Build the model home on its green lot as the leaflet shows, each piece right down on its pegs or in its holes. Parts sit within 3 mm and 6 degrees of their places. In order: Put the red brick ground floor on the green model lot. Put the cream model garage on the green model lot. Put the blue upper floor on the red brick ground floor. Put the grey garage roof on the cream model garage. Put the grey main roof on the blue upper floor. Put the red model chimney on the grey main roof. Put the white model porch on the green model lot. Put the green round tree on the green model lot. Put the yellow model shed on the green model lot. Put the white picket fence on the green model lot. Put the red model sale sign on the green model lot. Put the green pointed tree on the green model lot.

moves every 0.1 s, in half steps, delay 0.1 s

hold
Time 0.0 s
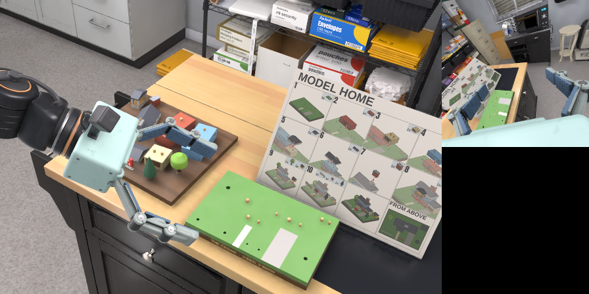C541 R501618364590544492486511402138e382556309

hold
Re510500492
hold
hold
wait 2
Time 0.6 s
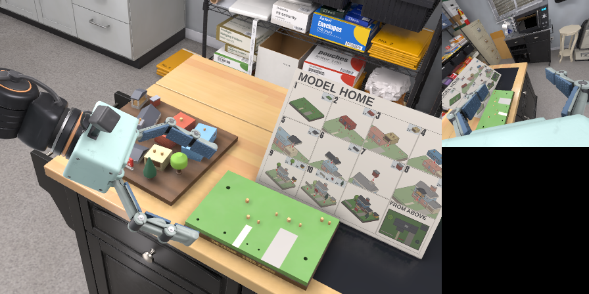C541 R501618364590544492486511402138e383556308

B501502500
B504506500
B507512500
B510517500
B513522500
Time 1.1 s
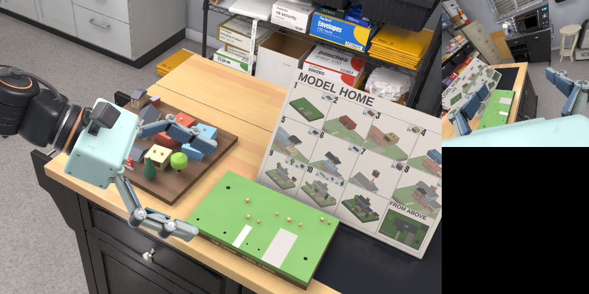C541 R501618367590544492486511402138e383556311

B516527499
B518531499
B519533499
B520534500
B521536500
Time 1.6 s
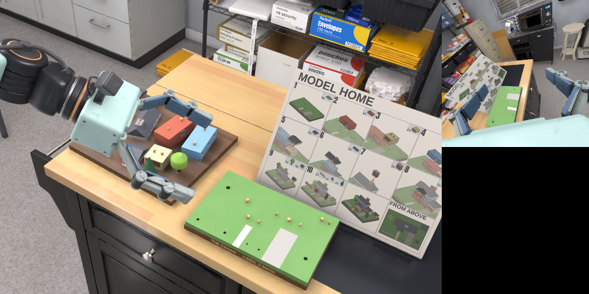C541 R499618384590544492485511402138e381556328

B522537500
B521536499
B520533499
B518531499
B516528500
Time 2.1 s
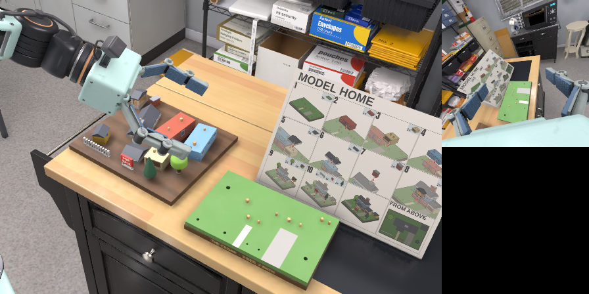C541 R497618406590544491485511402138e379556350

B514525500
B512520500
B509515500
B506510500
hold
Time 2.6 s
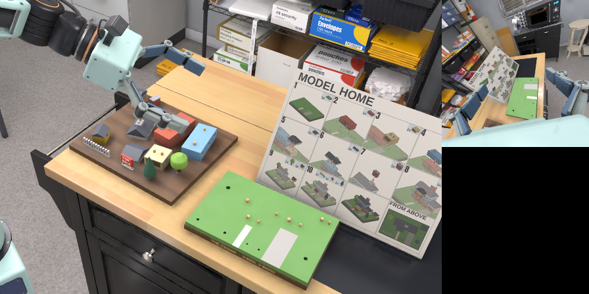C541 R495618421590544491485511402138e377556364

hold
hold
hold
hold
hold
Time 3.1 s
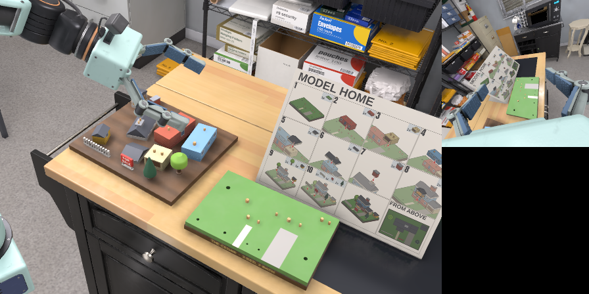C541 R495618422590544491485511402138e377556366

hold
R498500506506504502488
R497500512516508501500
R497504522526514503500
R495510530534520504500
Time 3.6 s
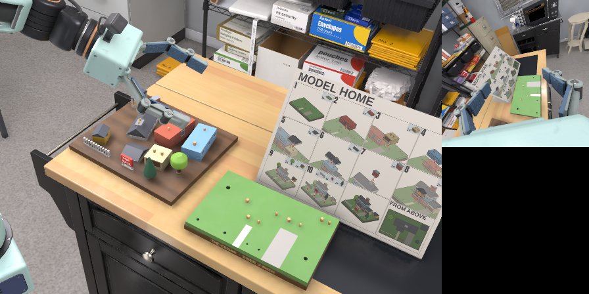C541 R495618423589545491481519404126e378556366

R494514538540526506500
R492516542546530506500
R492520544548530506500
R494522542546530504500
R494524542544532504500
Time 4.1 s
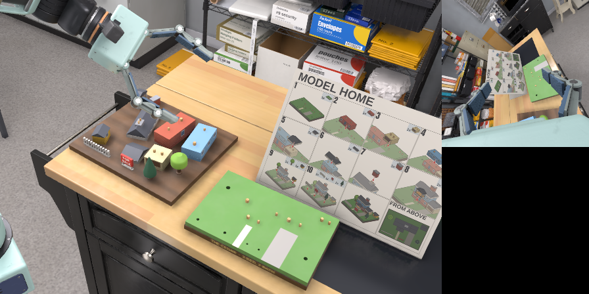C541 R493623434584553489456553427126e384554374

R492526542544534506500
R492528542544534506500
R492528542544534506500
R492530544542534504500
R492532542540536504500
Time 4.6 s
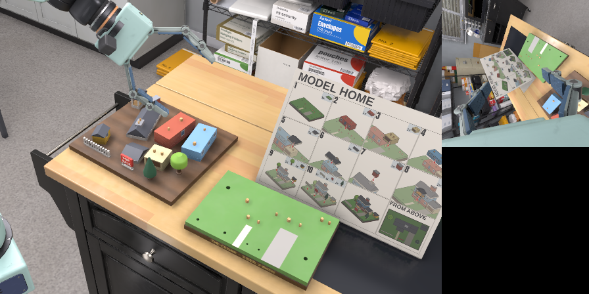C541 R491630446577562486437572472126e393552384

R494536542540538504500
R494536542540538504500
R492536542538538504500
R492538542538540506500
R492540544536540504500
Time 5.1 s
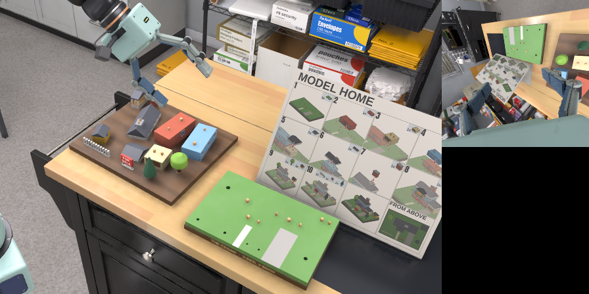C541 R489640457569571484433570524126e402553395

R494540542534540504500
R492542542534542504500
R492544542534544504500
R492544542532542503500
R492546544532544503500
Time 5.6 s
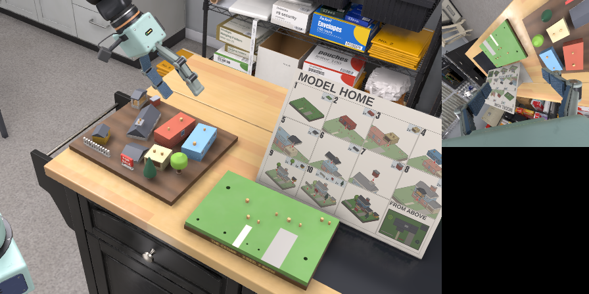C541 R487652469559579482450553569126e411557408

R492546544530544503500
R494546542528544505500
R492548542528546505500
R492548542528546503500
R492548544526546503500
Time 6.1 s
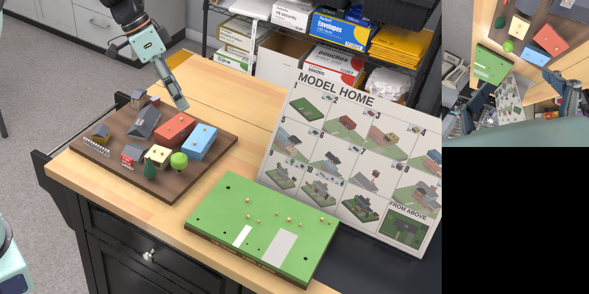C541 R484664480549585480486530594126e418563420

R492548544524546503500
R492550542522548503500
R492550542522548503500
R492550544520548503500
R494548542518548503500
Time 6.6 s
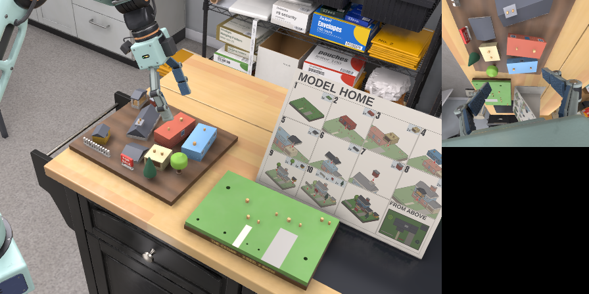C541 R482678492537590479530510595126e423573433

R494542536516542501500
R493534528512532501500
R495522518508520502500
R498514510506512500500
R500506506504506500500
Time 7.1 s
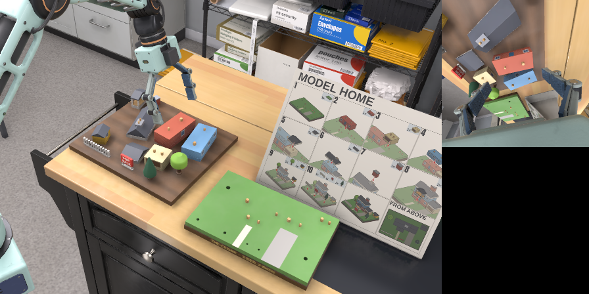C541 R481687500529593478558501581126e427582443

hold
hold
hold
R498516500
R496536502498500498500
R496552502
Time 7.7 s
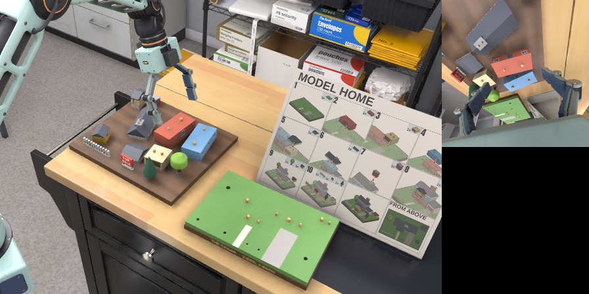C541 R481689500529593479559500580126e427583443

R498554504
R500552500
R502546500
R500530500
R500514500
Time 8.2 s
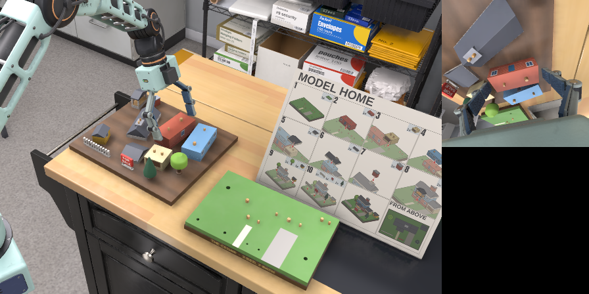C541 R480703501529593478560500580126e428589448

R500504500
hold
R500500500500500500473
hold
hold
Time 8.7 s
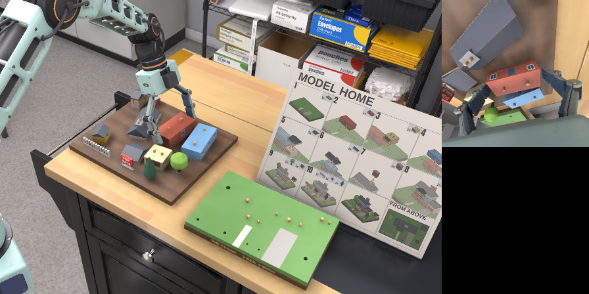C541 R480705501530593478559500580126e428590449

hold
hold
hold
hold
hold
R502480498500492500500
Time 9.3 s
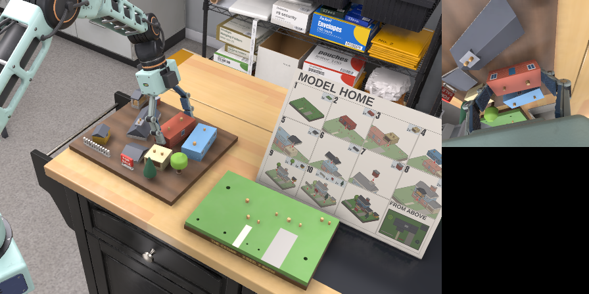C541 R480704501530593478559500580109e428590449

R504456496500484500500
R517430481502470500500
R532420460500456500500
R551428436500446502500
R566448419498444500500
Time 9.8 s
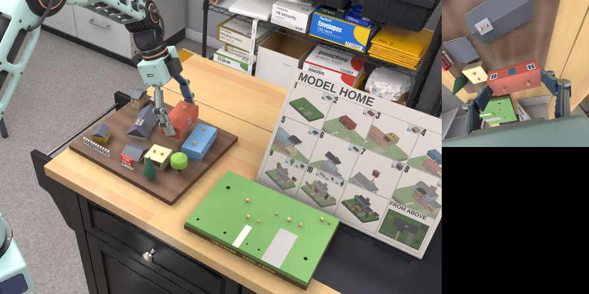C541 R485690495534593487535500594109e427579439

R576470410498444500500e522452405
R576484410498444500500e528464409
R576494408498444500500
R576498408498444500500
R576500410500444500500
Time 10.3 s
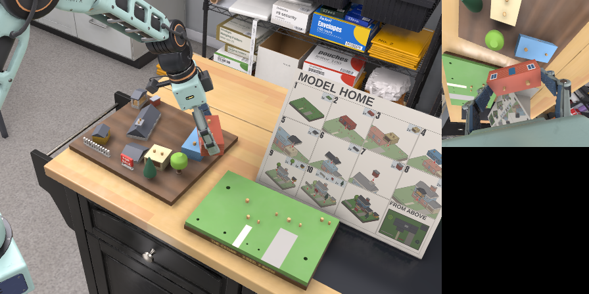C541 R505684471536593506482500598109e432566414

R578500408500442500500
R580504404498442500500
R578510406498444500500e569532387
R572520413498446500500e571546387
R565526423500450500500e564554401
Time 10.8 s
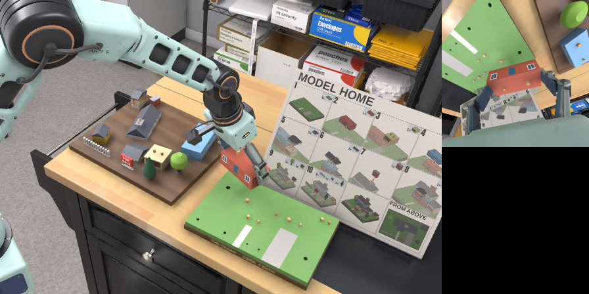C541 R526685446527594523435501576109e447569388

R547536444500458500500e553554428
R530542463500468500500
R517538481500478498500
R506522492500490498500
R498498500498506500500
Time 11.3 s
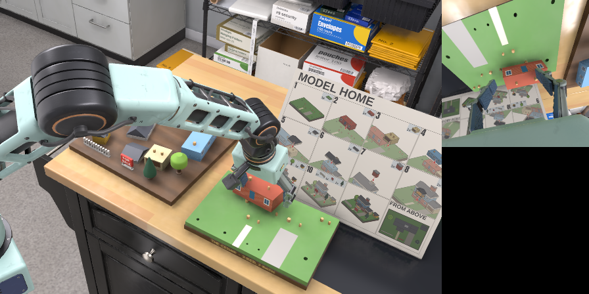C541 R535693436518593532415499552101e460582370

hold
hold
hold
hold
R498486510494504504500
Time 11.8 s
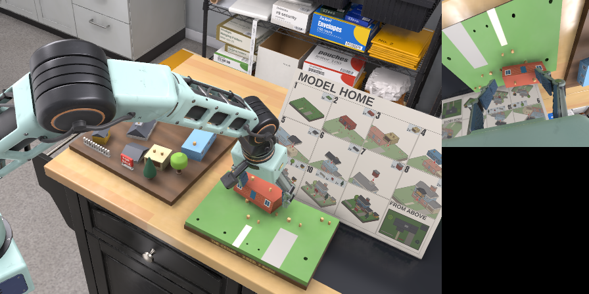C541 R535692436519593530416500555099e459581371

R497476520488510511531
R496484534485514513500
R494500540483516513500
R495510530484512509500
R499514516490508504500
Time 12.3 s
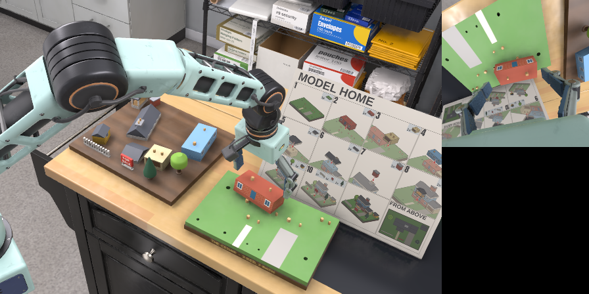C541 R534690443512598517423499563129e461581382

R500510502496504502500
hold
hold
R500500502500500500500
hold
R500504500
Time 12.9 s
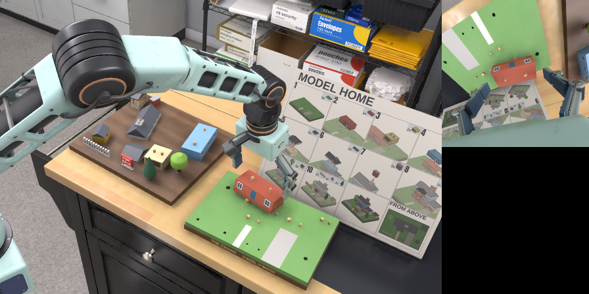C541 R534692444511598514424500565130e462583387

R500518500
R500532500
R500538500
R500530500
R500522498
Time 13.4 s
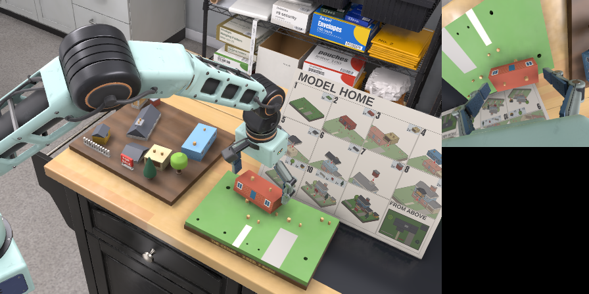C541 R534697444511598514424500565130e464585387

R500512500
R500506500
hold
hold
R500498500500500500469
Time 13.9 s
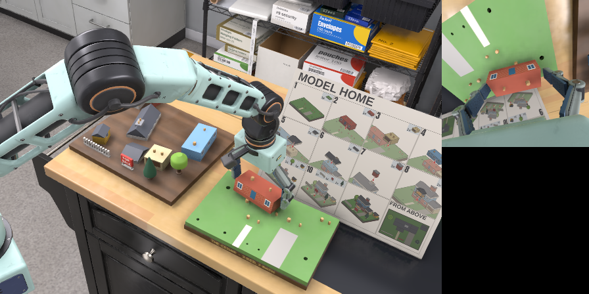C541 R534701444511598513424500565130e465586388

hold
R500500500
hold
hold
hold
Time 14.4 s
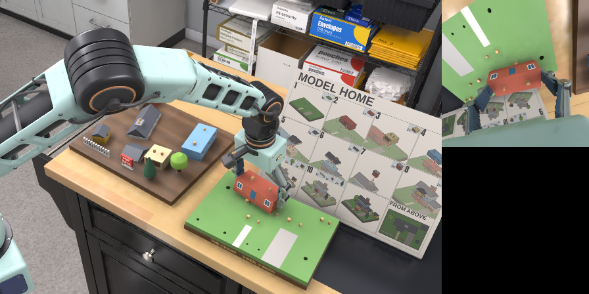C541 R534700444511598514424500565109e465586388

hold
hold
R500482500
R500462500
R500442496504496498500
R501440486506490496500
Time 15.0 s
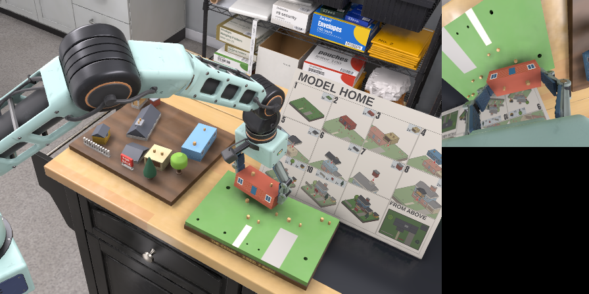C541 R534695444511598514424500565109e464585387

R504468466512484491500
R508504450516480489500
R506534462514482491500e505514434
R505542484510488494500
R502538500
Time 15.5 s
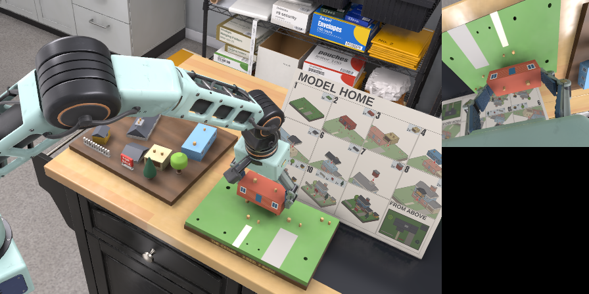C541 R535693435516595526415499553109e460582374

R500526502
R500512500
hold
R500500498500498500500
hold
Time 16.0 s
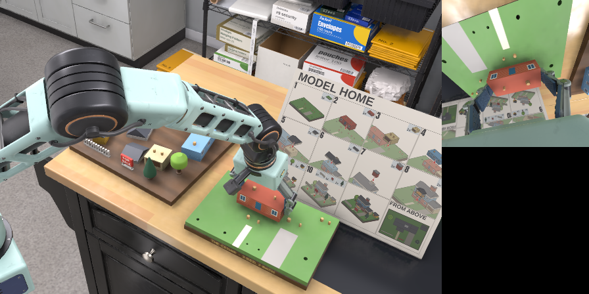C541 R535698435517595528415500552109e462585372

hold
hold
R498500500
R498500498502498500500
R498502498
R500504498
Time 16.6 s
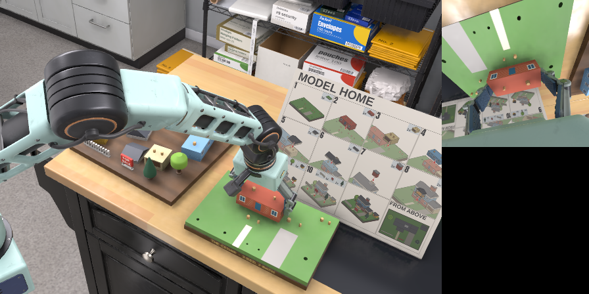C541 R535698435516594528414500551109e462585371

R500504500
R500504500
R500506500
R500510500
R500512500
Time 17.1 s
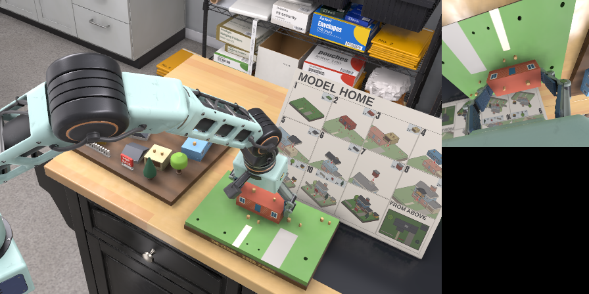C541 R535700435516594529414499551109e463585371

R500508500
R500504500
hold
hold
R500500500
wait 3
R500500500500500500515
hold
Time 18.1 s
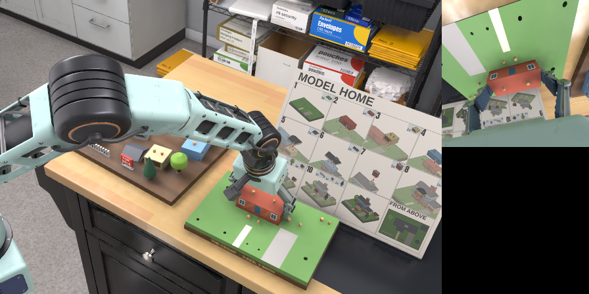C541 R535701435516594529414499551109e464586371

hold
hold
hold
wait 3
R500480500
R498458500498504500500
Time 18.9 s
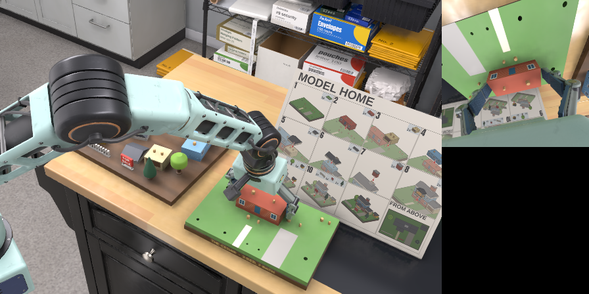C541 R535701435516594529414499551124e464586371

R486440507496518502500
R469432519496536506460
R440438537494548508460
R416452552494556506460
R403470560494560504460
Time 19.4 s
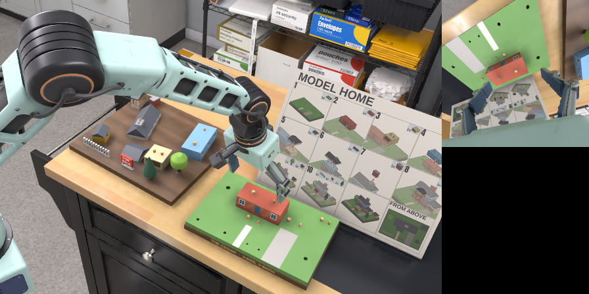C541 R528686439519596522428498569118e453574380

R399484561496560504460
R399494561496560502467
R399498563496560500500
R397500565498560498500
R399502561500560496500
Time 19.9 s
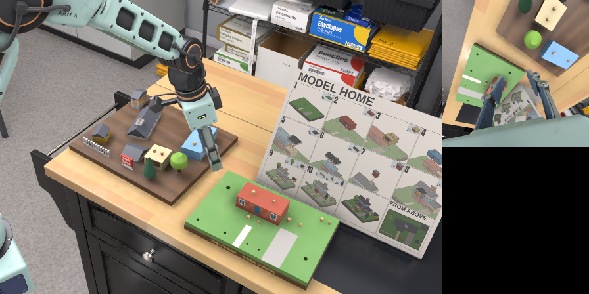C541 R501682456525597505476501597059e432563400

R399504561500560494500e466500552
R401510561500558494500
R418516552500550494500
R434522541502540494500
R461534526502526496500
